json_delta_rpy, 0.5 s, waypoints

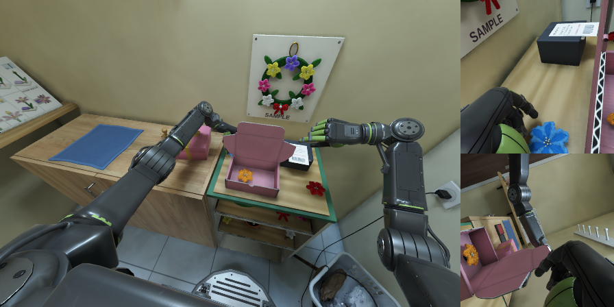R 548 -154 999, 37 62 -70, -38 78 49, 30, tips 15 15 124, 15 78 126, 6 43 74, -10 40 66, -21 39 60. L 616 112 852, -31 -25 -92, -63 78 0, 44, tips 15 -6 124, 15 -87 126, 6 -43 74, -10 -40 66, -21 -39 60. Base. Camera 103 18 1346, 69 16 -71, 22 -97 0

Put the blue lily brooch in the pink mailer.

{"right": {"position": {"x": -0.2, "y": -0.2, "z": 0.1}, "rotation": {"roll": 0.2, "pitch": 0.2, "yaw": 0.0}, "thumb": {"thumb_x": -0.1, "thumb_y": -0.1, "thumb_z": 0.0}, "index": {"index_x": 0.0, "index_y": 0.2, "index_z": 0.0}, "middle": {"middle_x": 0.0, "middle_y": 0.0, "middle_z": 0.3}, "ring": {"ring_x": -0.1, "ring_y": -0.1, "ring_z": 0.5}, "little": {"little_x": 0.0, "little_y": -0.2, "little_z": 0.7}}, "left": {"position": {"x": -3.4, "y": -2.8, "z": -28.0}, "grip": 0.47, "thumb": {"thumb_x": 0.1, "thumb_y": 0.2, "thumb_z": 0.0}, "index": {"index_x": -0.1, "index_y": -0.6, "index_z": -0.3}, "middle": {"middle_x": 0.0, "middle_y": 0.0, "middle_z": 0.1}, "ring": {"ring_x": 0.0, "ring_y": -0.1, "ring_z": -0.2}, "little": {"little_x": 0.5, "little_y": -0.5, "little_z": -0.4}}, "base": {"forward": -0.1, "left": 0.0, "turn_left": 0.0}}
